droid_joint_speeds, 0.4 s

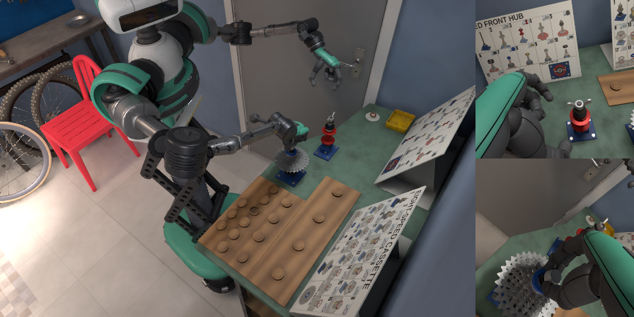R joints 96 36 -115 100 106 -31 -22, 443 -5 170, 0 2 -100, 26 97 2, 15, tips 16 33 124, 24 61 125, 7 64 125, -10 41 58, -21 39 53. L joints 38 52 -26 101 73 -67 23, 525 214 271, -8 -42 -90, -98 19 -1, 40, tips 15 -9 117, 15 -85 118, 6 -43 75, -9 -40 66, -21 -39 60. Torso joints 400. Base. Camera 567 -792 995, -26 62 -74, 95 28 -10

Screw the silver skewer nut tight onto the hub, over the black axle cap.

[0.02, 0.03, -0.04, 0.36, -1.72, -0.12, 2.41, 1.00, -0.001, -0.002, 0.000, 0.000, 0.000, 0.000, 0.000, 0.000, 0.000, -0.002, 0.003, -0.003, -0.001, 0.003, -0.002, -0.02, -0.01, 0.00, 0.00, -0.01, 0.01, 0.00, 0.58, 0.000, 0.000, 0.000, 0.000, 0.000, 0.000, 0.000, 0.000, 0.000, 0.000, 0.000, 0.000, 0.000, 0.000, 0.000, 0.006, 0.000, 0.000, 0.000]
